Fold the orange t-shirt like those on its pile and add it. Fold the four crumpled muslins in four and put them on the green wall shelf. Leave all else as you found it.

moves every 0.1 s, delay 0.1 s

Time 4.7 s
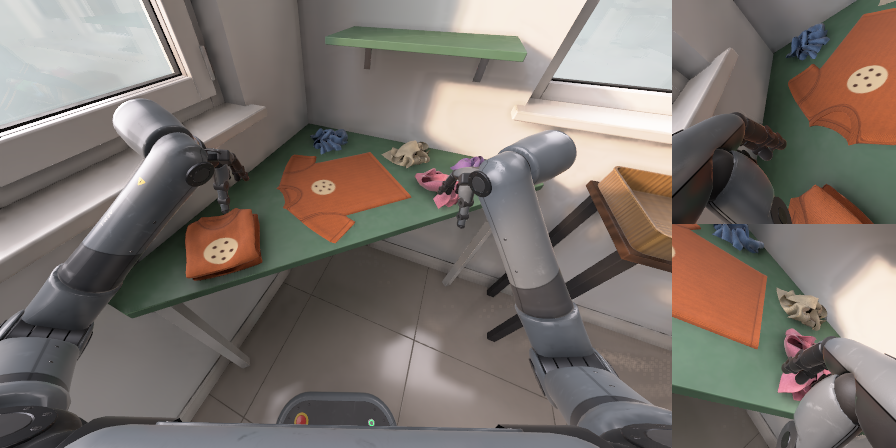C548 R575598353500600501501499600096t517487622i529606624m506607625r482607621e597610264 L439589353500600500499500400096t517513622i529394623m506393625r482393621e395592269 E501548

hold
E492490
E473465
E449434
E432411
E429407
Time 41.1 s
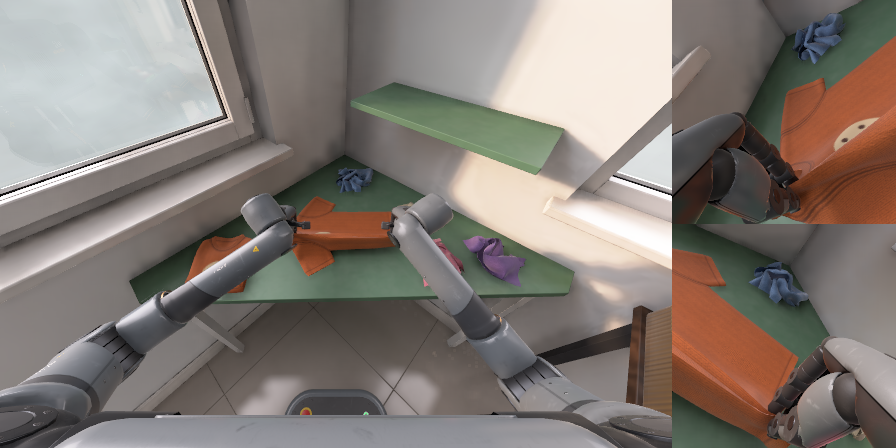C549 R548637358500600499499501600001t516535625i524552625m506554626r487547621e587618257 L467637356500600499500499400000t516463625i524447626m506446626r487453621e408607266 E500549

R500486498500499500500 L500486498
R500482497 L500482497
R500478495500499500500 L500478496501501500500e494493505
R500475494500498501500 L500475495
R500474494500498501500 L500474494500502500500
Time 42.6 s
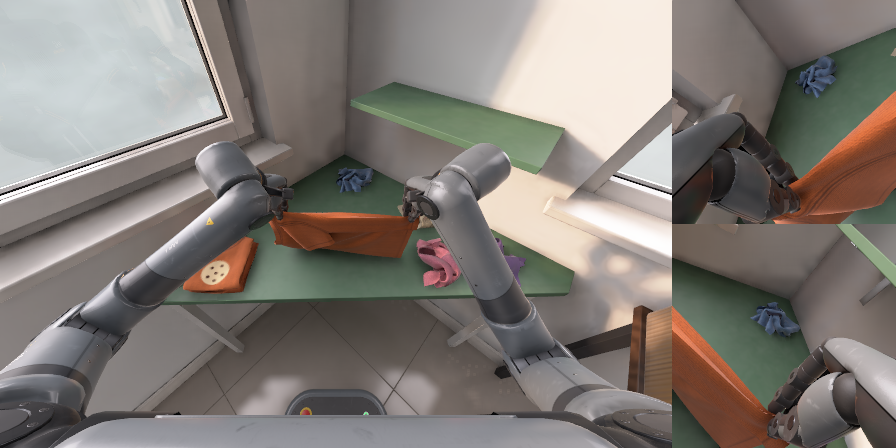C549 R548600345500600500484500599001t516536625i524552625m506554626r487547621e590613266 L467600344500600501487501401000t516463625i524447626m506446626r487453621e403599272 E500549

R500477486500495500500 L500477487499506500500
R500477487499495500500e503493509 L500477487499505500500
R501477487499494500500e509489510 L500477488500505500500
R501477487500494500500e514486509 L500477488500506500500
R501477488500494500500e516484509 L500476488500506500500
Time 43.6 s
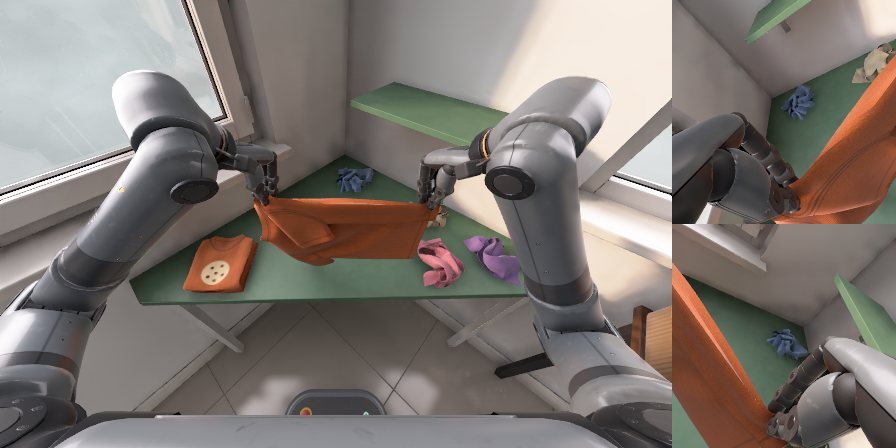C549 R548576332500600500464500593001t516536625i524552625m506554626r487547621e601599275 L467576332499600501466500406000t516463625i524447626m506446626r487453621e397586277 E500549

R501490496499497500500e509490502 L500490495e492488500
R500495498e504494501 L500495498499501499500e495494501
L499498500
L499500500500501500500
hold
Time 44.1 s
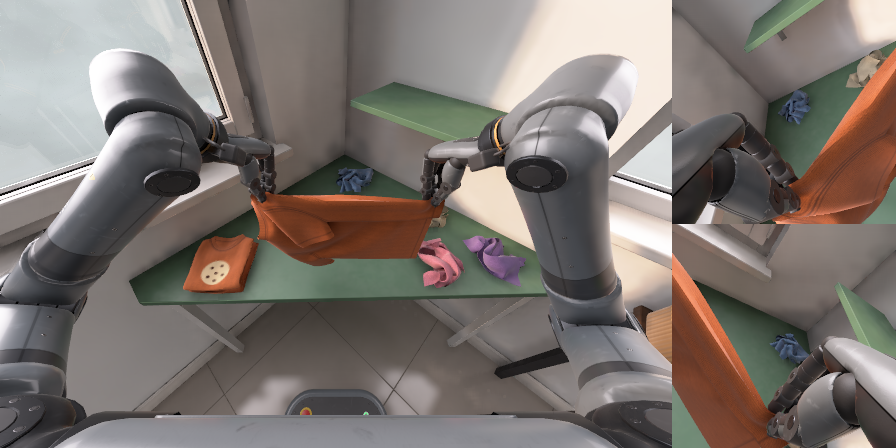C549 R548574331500600500462500592001t516536625i524552625m506554626r487547621e604596275 L467574330500600500464500407000t516463625i524447626m506446626r487453621e395582277 E500549

hold
hold
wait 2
R500500500 B496500499
B485500499
B474500500
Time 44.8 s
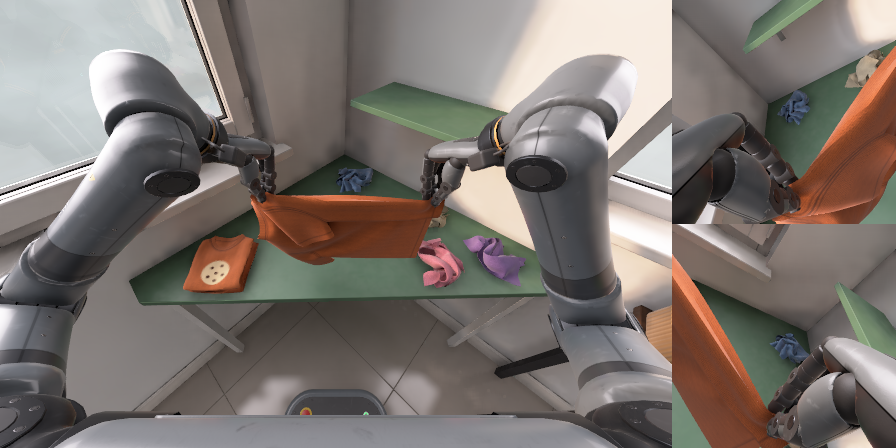C549 R548574331500600499462501593001t516536625i524552625m506554626r487547621e604596273 L467574330500600500463500407000t516463625i524447626m506446626r487453621e395582275 E500549

B473500502
B483500503
hold
hold
hold
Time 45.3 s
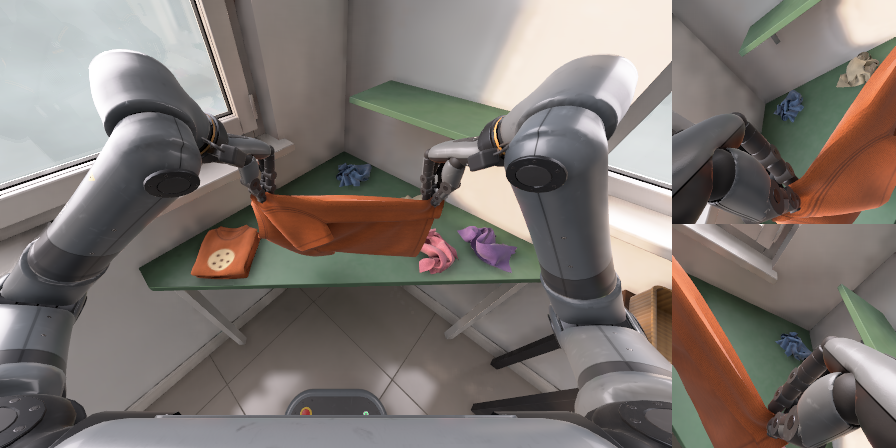C549 R548573331500600500462500593001t516536625i524552625m506554626r487547621e604596277 L467573331500600501463501407000t516463625i524447626m506446626r487453621e395582278 E500549

hold
hold
hold
hold
hold
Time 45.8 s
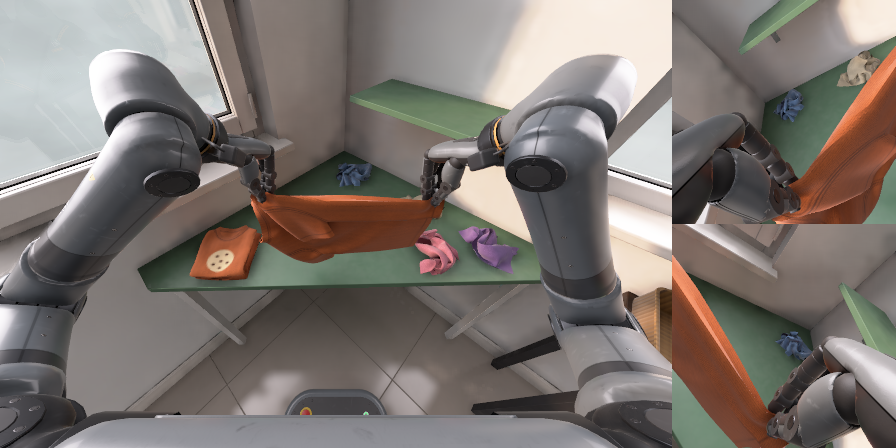C549 R548573331500600500462500593001t516536625i524552625m506554626r487547621e603596276 L467574330500600501463500407000t516463625i524447626m506446626r487453621e394582277 E500549

hold
hold
hold
R500503502500501500500e504498497 L500503502500499500500
R500507505e508496494 L501507505500498500500
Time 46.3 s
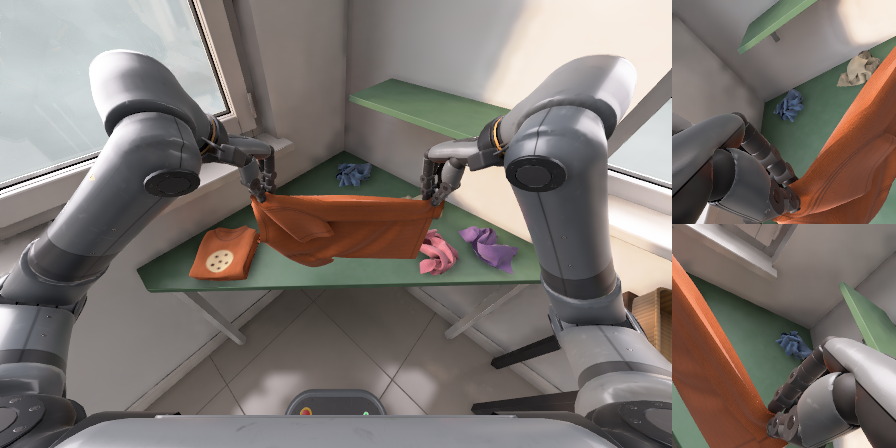C549 R548574331500600500462500593001t516536625i524552625m506554626r487547621e604596275 L467574330500600500464500407000t516463625i524447626m506446626r487453621e395582277 E500549

R501511508500502500500e513494491 L501510508500498500500
R502513510501503500500e515491489 L501513511500497500500
R501515513501504500500e515490489 L501515514500496500500
R501516515500504500500e509494493 L500516516500495500500
R501517518500505500500 L500517518500495500500
